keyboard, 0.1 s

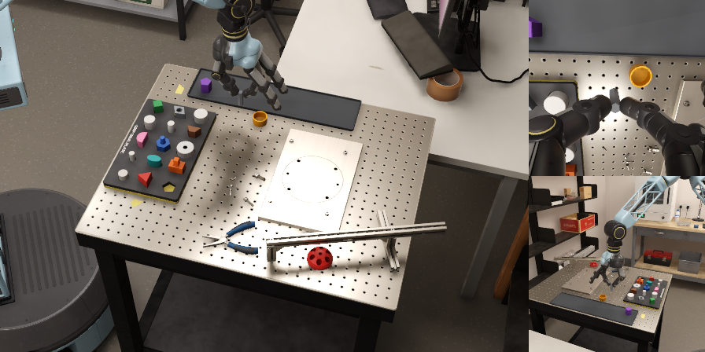R -45 1392 1455, 6 100 -1, 96 -6 -29, 7, tips 0 -18 175, 30 100 175, 0 13 178, -30 99 175. Base. Camera 2383, 1 76 64, 100 -1 0

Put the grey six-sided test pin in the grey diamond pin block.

> a23 f1 x7
